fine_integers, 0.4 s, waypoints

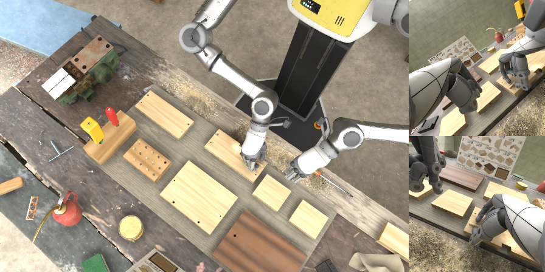R 530 98 835, -1 34 -94, 100 1 0, 7, tips 17 33 122, 19 67 124, 7 47 80, -11 43 71. L 529 199 911, 29 -18 -94, -91 26 -33, 0, tips 22 -48 87, 19 -49 134, 7 -47 80, -10 -43 71. Base. Camera 999 182 2055, -33 -23 -92, -61 79 2
52964,9831,83518,-20160,-20405,-3513,744,1684,3347,12240,1858,6744,12404,663,4678,7978,-1062,4331,7121,52861,19853,91088,-17750,23867,-4885,0,2247,-4750,8670,1914,-4942,13368,658,-4697,8032,-1049,-4342,7123,0,0,0

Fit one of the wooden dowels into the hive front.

53004,9953,83255,-20160,-20408,-3519,720,1704,3320,12251,1860,6757,12390,659,4678,7988,-1061,4331,7131,52860,19850,91087,-17752,23868,-4884,0,2284,-4801,8685,1875,-5118,13450,657,-4697,8024,-1049,-4304,7122,0,-2,-3
